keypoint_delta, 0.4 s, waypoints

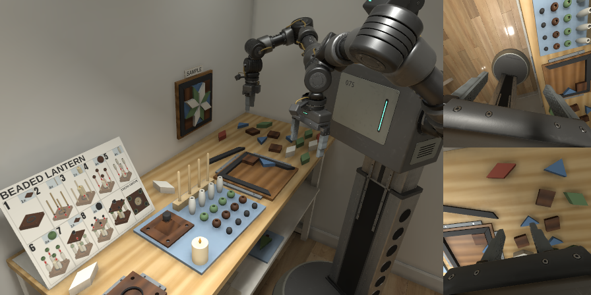R 158 577 1535, 0 100 0, 45 0 89, 49. L 271 446 869, 0 100 0, -45 0 89, 110. Base. Camera 779, 1 47 88, 100 -3 0

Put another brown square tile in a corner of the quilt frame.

R499500498500499501500499501 L500500499500500500500501500 B500500419
